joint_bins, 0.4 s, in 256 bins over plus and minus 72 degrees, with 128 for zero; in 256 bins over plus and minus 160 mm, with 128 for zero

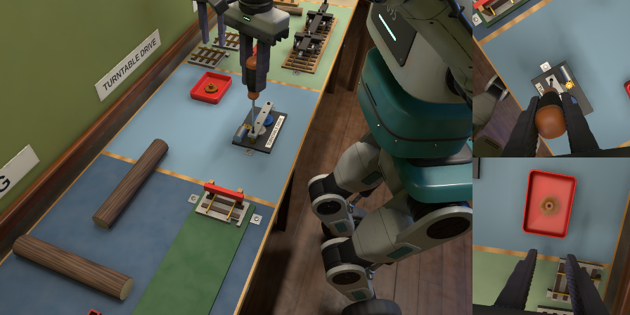R joints 115 51 -117 90 106 -83 -33, 499 -320 930, 0 0 -100, 92 -39 0, 40. L joints 131 6 -117 93 133 -72 115, 402 -11 998, 0 0 -100, 70 -71 0, 29. Torso joints 314. Base. Camera 450 640 1455, -1 -68 -73, -100 3 -2

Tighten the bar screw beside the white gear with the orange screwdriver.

128 128 128 128 128 128 128 80 129 126 123 129 131 133 148 0 128 128 128 128
